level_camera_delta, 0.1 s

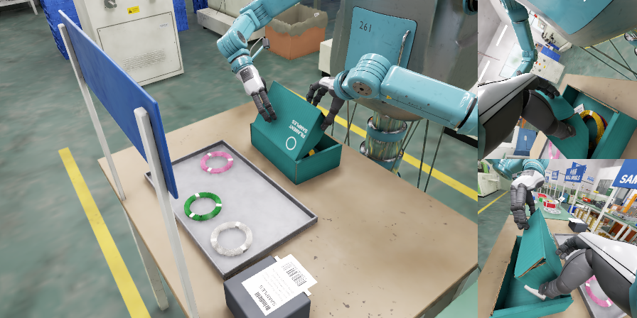R 59 526 909, 47 88 -9, -4 -9 -100, 72, tips 16 4 124, 21 91 125, 4 90 125. L 177 493 818, -32 93 16, 17 22 -96, 74, tips 15 -3 125, 21 -90 126, 5 -94 125. Base. Camera 657, -4 61 79, 100 6 0

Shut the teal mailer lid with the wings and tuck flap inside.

R506508504493497506497t500502500i501498500m500500500 L509516505493502505498t500500501i500500500m499503500 B500500500
